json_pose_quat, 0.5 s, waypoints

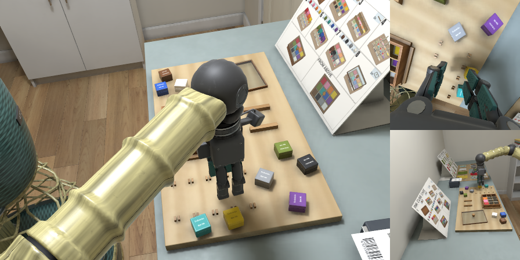R 635 -446 103, 0 1 -100, -6 -100 -1, 47. Camera 499 -866 691, 15 69 -71, 95 -30 -10
{"arm": {"position": [0.635, -0.446, 0.103], "rotation": [0.003, -1.000, 0.031, -0.001], "gripper": 0.047}}

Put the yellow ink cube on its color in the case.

{"arm": {"position": [0.630, -0.496, 0.080], "rotation": [-0.001, -1.000, 0.009, 0.000]}}
